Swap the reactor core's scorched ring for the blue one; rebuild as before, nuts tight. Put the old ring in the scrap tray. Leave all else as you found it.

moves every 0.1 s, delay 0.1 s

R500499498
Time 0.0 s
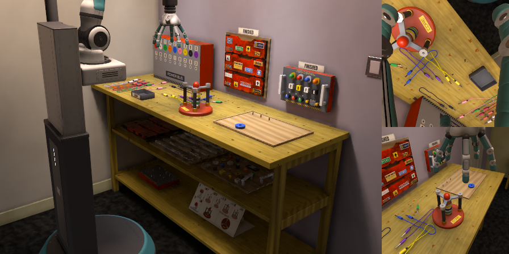C520 R478582782500600500447500585158t500410647i585472647m553573647r447573647l415472647e410478717

B501495500
B502482500
B503466500
B505453500
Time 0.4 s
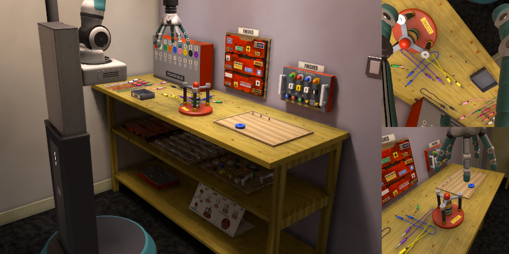C520 R480582779500600499447501584158t500410647i585472647m553573647r447573647l415472647e411478715

R502499495 B506448500
B506450501
B504459501
B503474500
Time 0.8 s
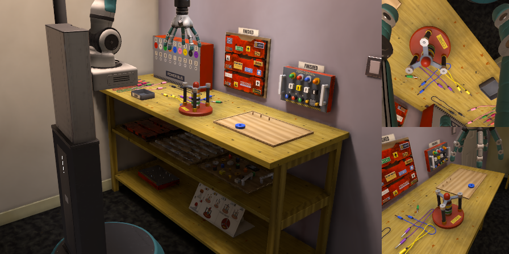C520 R494582760500600500447500585158t500410647i585472647m553573647r447573647l415472647e424478699

hold
hold
hold
hold
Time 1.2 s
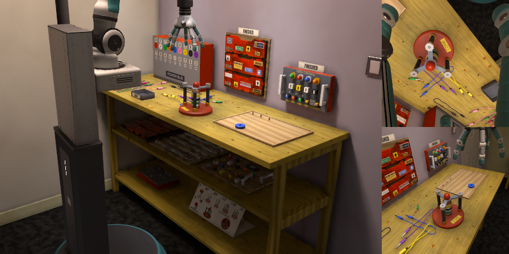C520 R496582758500600500446500584158t500410647i585472647m553573647r447573647l415472647e428478694

hold
hold
hold
hold
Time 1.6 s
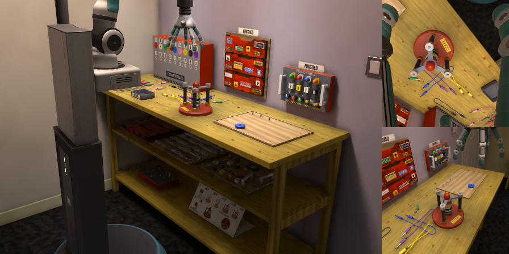C520 R497582758500600500447500585158t500410647i585472647m553573647r447573647l415472647e428478694

hold
hold
R500500499500501500500t500501500i499500500l501500500
R500501500500503500500t500504500i496501500m498497500r502497500l504501500
